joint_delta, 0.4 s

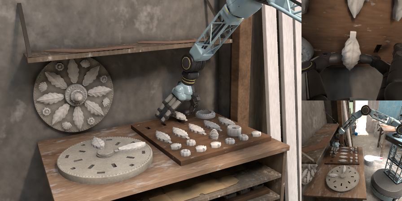R joints 37 63 18 75 -17 28 -82, 871 -366 52, 31 -3 -95, 39 92 10, 42, tips 0 -36 158, 30 111 168, 0 29 160, -30 104 172. Torso joints 628. Base. Camera 36 867 541, 61 -75 -27, -78 -62 -5

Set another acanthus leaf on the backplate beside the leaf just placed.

R492492503514497496500485t500510496i500495504m500485494r500493503 B500500500
